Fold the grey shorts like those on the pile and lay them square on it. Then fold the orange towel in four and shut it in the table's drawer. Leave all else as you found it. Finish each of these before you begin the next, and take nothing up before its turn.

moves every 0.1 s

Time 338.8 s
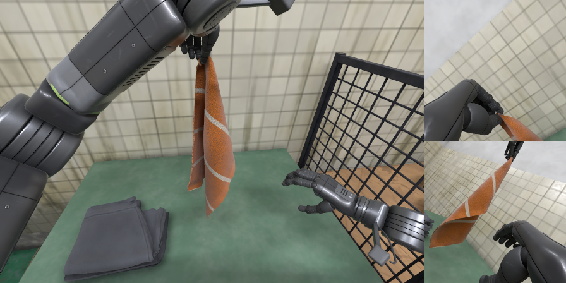C535 R558605337449571549450429549070t515504624i521589625m504589625r487590622l473589609e635563242 L495517361494582557508557418000t513461624i522449626m503452626r488453622l473452609e433535306 E494534

hold
hold
hold
hold
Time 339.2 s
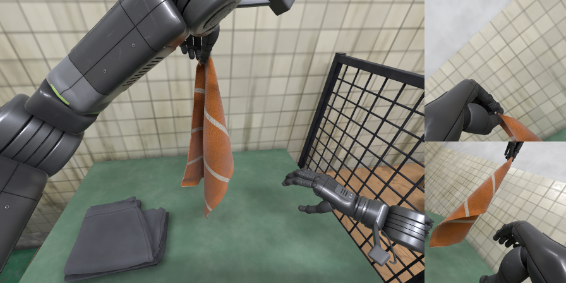C535 R558605337449571549450429549070t515504624i521589625m504589625r487590622l473589609e635563242 L495517361494582557508557418000t513461624i522449626m503452626r488453622l473452609e433535306 E494534

hold
hold
hold
hold
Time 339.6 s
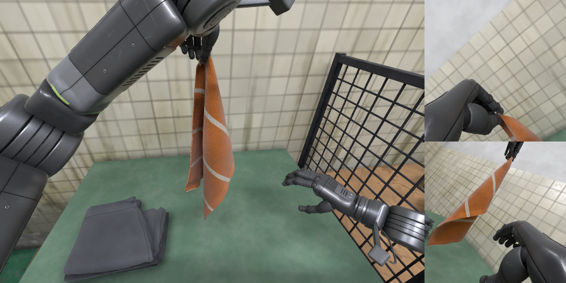C535 R558605337449571549450429549070t515504624i521589625m504589625r487590622l473589609e635563242 L495517361494582557508557418000t513461624i522449626m503452626r488453622l473452609e433535306 E494534

hold
hold
hold
hold
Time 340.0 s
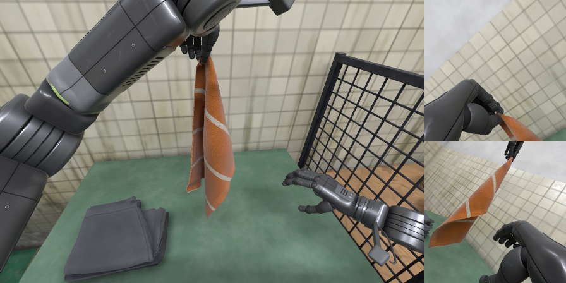C535 R558605337449571549450429549070t515504624i521589625m504589625r487590622l473589609e635563242 L495517361494582557508557418000t513461624i522449626m503452626r488453622l473452609e433535306 E494534

hold
hold
hold
hold
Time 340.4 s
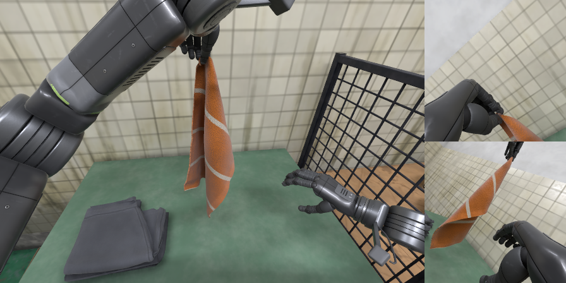C535 R558605337449571549450429549070t515504624i521589625m504589625r487590622l473589609e635563242 L495517361494582557508557418000t513461624i522449626m503452626r488453622l473452609e433535306 E494534

hold
hold
hold
hold
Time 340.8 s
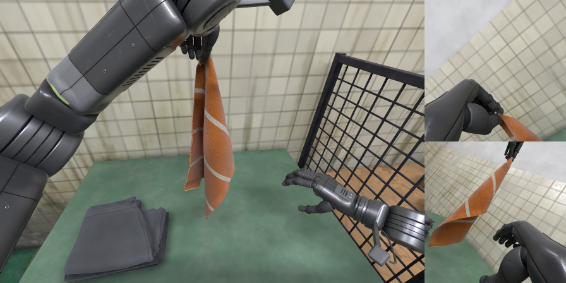C535 R558605337449571549450429549070t515504624i521589625m504589625r487590622l473589609e635563242 L495517361494582557508557418000t513461624i522449626m503452626r488453622l473452609e433535306 E494534

hold
R498498499499500501500 L498499498500502500500
R498497500497501502500e500503499 L498499498500505500500e492499499
R497496501495501505500 L496499498500508500500e483497497
